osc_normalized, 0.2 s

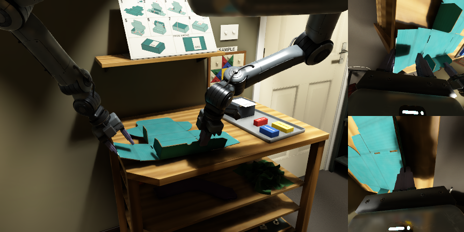R 321 -43 863, 36 7 -93, -93 3 -36, 2. L 413 234 865, 0 -48 -88, -1 -88 48, 55. Base. Camera -427 384 1308, 86 -36 -37, -40 -92 -3

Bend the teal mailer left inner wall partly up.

[0.001, 0.007, -0.003, -0.034, 0.000, -0.002, 1.00, -0.003, -0.068, 0.146, 0.006, 0.004, 0.001, -0.17, 0.000, 0.000, 0.000]
